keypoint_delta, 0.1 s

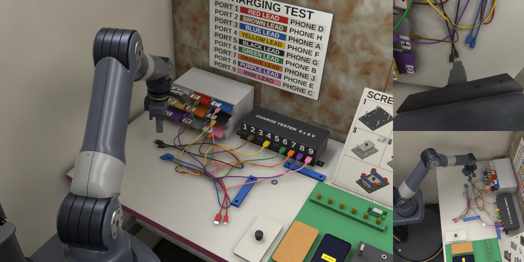R -134 895 1146, -5 100 -1, -6 -1 -100, 0. Base. Camera 980, -1 62 78, 100 2 0

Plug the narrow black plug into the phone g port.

R499518501501500499500500499 B500500500
